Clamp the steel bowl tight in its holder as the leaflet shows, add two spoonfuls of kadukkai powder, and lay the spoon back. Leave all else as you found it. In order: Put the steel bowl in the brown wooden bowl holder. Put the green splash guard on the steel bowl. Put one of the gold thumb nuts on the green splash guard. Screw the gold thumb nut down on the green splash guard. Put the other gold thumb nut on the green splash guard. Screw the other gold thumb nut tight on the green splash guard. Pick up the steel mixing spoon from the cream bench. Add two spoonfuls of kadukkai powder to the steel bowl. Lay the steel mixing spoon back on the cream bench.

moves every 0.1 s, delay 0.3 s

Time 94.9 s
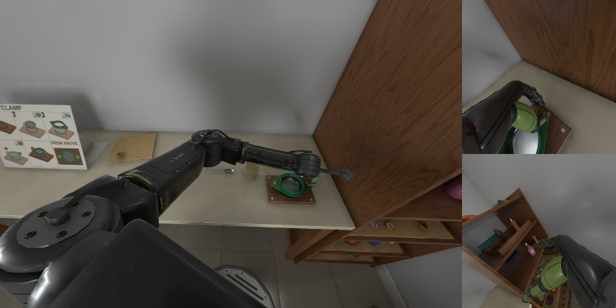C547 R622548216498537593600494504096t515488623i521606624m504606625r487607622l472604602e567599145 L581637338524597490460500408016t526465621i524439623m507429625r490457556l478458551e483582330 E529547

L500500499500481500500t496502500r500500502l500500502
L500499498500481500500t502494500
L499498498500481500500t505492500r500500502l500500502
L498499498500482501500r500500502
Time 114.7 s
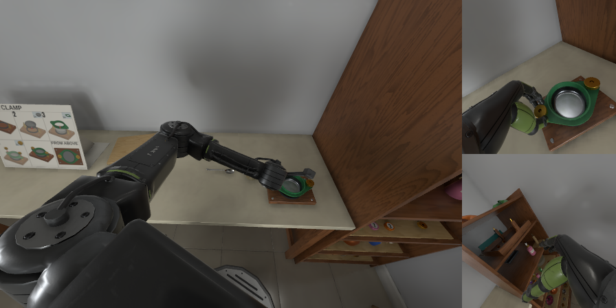C547 R622549215498537593600494504096t515488623i521606624m504606625r487607622l472604602e567599146 L546637338524597499487502401023t517472624i524435625m505433625r490457556l478458551e459578337 E529547

hold
hold
L499501500500500503500t499485496i499506498m500507498
L499500500500500505500t500495499i500502499m500502499
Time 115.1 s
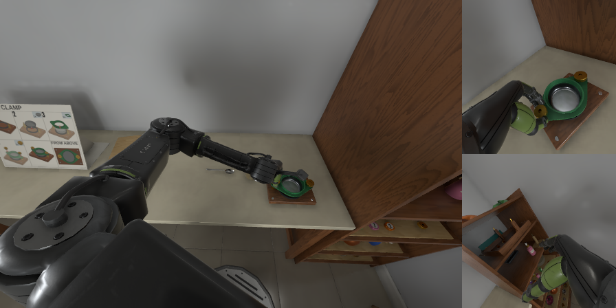C547 R622549215498537593600494504096t515488623i521606624m504606625r487607622l472604602e567599145 L546637338523597494467502406023t516473624i524435625m506433624r490457556l478458551e453576338 E529547

L500499500500500507500t500501500i500499500m500499500e513492502
L500497501500501509500t500503500i500497500m500497500
L496494503499501510500t500505500i499495500m500496500
L491492504499500510500t499511500i500488500m500490500r500501502l500502504
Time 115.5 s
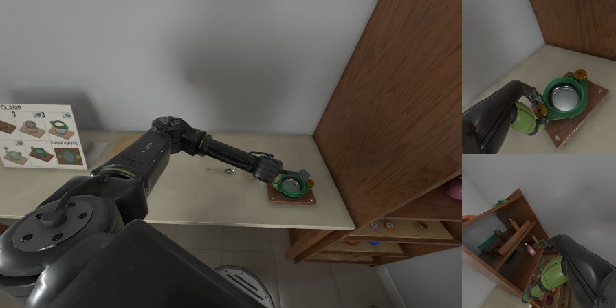C547 R622549215498537593600494504096t515488623i521606624m504606625r487607622l472604602e567599145 L546637338518598494467501406025t516473624i524434625m506432625r490457556l478458551e455575338 E529547

L485494504500500509500t499510500i500490500m500492500r500502506l500501503
L482498502500500508500t499506500i500494500r500501504l501502505
L486500496500500505500l501500503
L495501490r500500502l500500503
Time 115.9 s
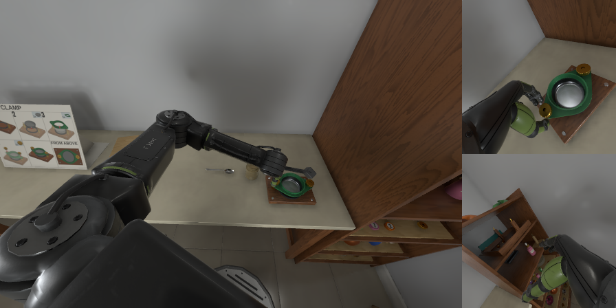C547 R622549215498537593600494504096t515488623i521606624m504606625r487607622l472604602e567599145 L542635339502600494466495406045t515483624i524423625m507423625r490459559l478460554e459570339 E529547

L505502487l500500502
L513501488r500500502
L518499489r500500502l501500501e521499498
L519499489i501505500r500500502l501500501
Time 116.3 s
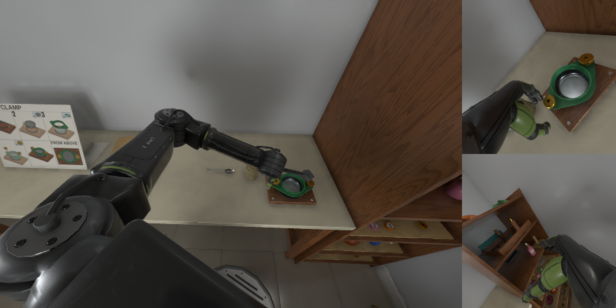C547 R622549215498537593600494504096t515488623i521606624m504606625r487607622l472604602e567599145 L539635336498600494467493406049t515485624i523421625m507422625r490459562l478460557e460570339 E529547

L515499488i501508500r500500502
L511499485i501507500m501504500l500501501
L506500483i500503500m501508500r500501501
L500501483i500499500m500511500r500501501
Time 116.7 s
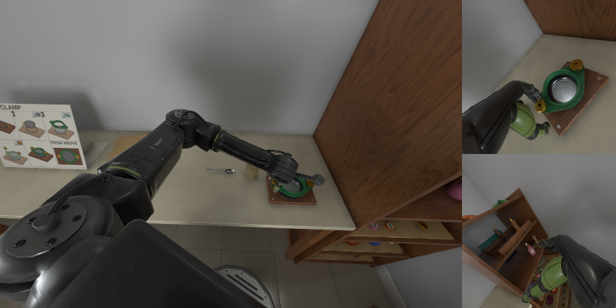C547 R622549215498537593600494504096t515488623i521606624m504606625r487607622l472604602e567599145 L546635333498600494467494406052t515485624i524421625m506415625r490459565l479460559e467570338 E529547

L493502481m499513499
L486503481m498515498
L475501486m498511498
L470496495m500499500e477496505
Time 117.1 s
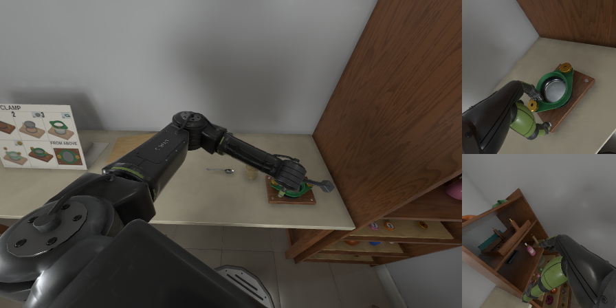C547 R622549215498537593600494504096t515488623i521606624m504606625r487607622l472604602e566599145 L547634327498600494466494406050t515485624i524423625m508418626r490460566l478461559e469571337 E529547

L467497511m500495501e468492506
L472499525e465491505
L486499532m500497500
L501499531
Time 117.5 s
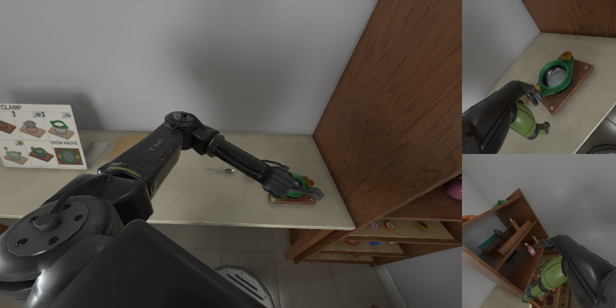C547 R622548215498537593600494504096t515488623i521606624m504606625r487607622l472604602e567599145 L536634325498600494466494406047t515485624i524422625m506425625r490460566l478461559e461570339 E529547

L513501520m500499500
L519503507
L519503496
L517501491
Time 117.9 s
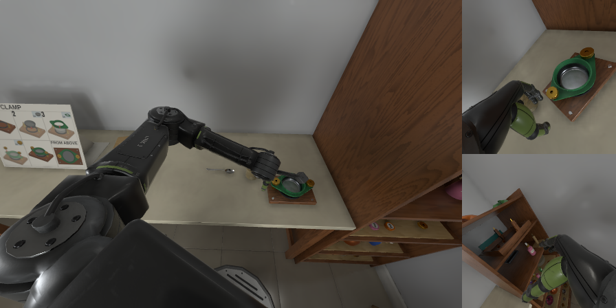C547 R622548215498537593600494504096t515488623i521606624m504606625r487607622l472604602e567599145 L535634337498600493467493406048t515485624i524422625m506422625r490460566l478461559e456568339 E529547

L517499489
L518499488e521500497
L515500487i500506500e519499497
L510501486i500504500m501503500
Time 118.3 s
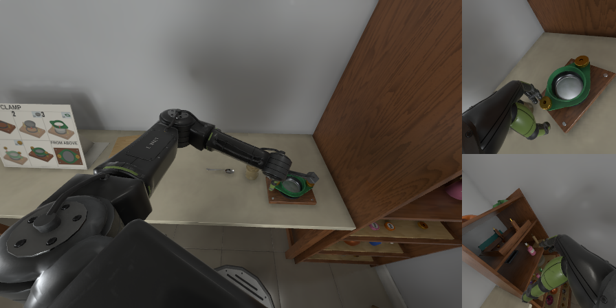C547 R622548215498537593600494504096t515488623i521606624m504606625r487607622l472604602e567599145 L543635335498600494467494406051t515485624i524417625m506421625r490460566l478461559e464570338 E529547

L504503484i500501500m501506500
L500503483m501509500
L493503481i500499500m500512499
L486502480m499514498
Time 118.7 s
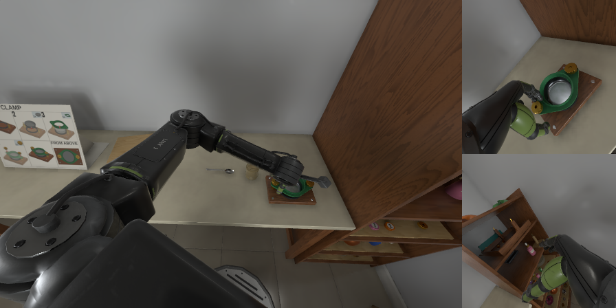C547 R622549215498537593600494504096t515488623i521606624m504606625r487607622l472604602e567599145 L548634331498600495467495406052t515485624i524423625m507413626r490460566l478461559e469570337 E529547

L475501485m498511498
L469497494m499501500
L466497511m500496501e468491506
L471498525m500495501
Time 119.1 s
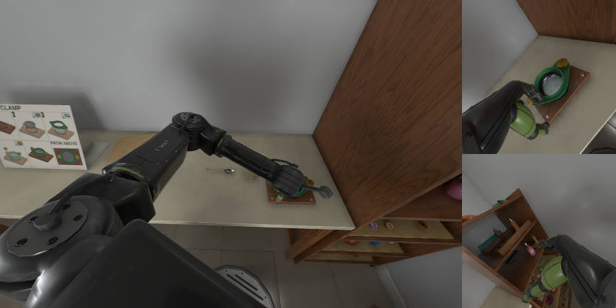C547 R622549215498537593600494504096t515488623i521606624m504606625r487607622l472604602e567599145 L543635324498600494466494406046t515485624i524422625m507426624r490460566l478461559e467572338 E529547

L485499532
L501500530
L513501520
L519503507
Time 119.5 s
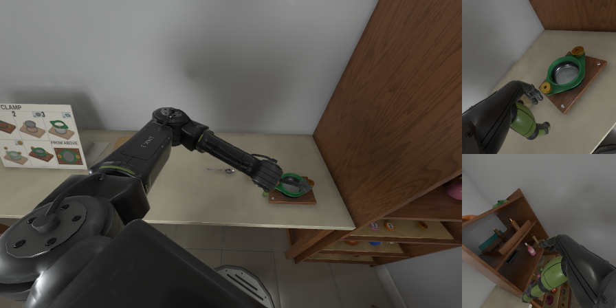C547 R622548215498537593600494504096t515488623i521606624m504606625r487607622l472604602e567599145 L533634332498600494466493406048t515485624i524422625m506422625r490460566l478461559e455569340 E529547

L519503496
L517501491
L518499489
L519499488i501504500e521501497
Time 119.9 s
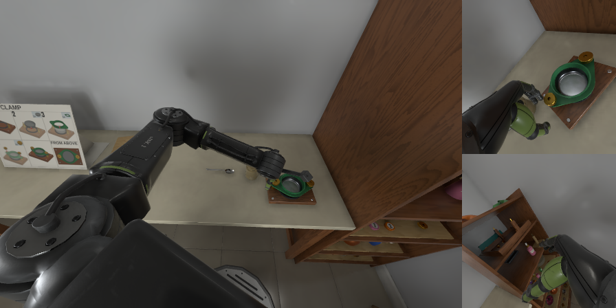C547 R622549215498537593600494504096t515488623i521606624m504606625r487607622l472604602e567599145 L539635336497600494467493406049t515485624i523421625m506422625r490460566l478461559e460569339 E529547

L514500488i501507500e518500497
L510501486i500504500e514502497
L504502484i500501500m501505500e509502498
L500503482i500499500m501509499
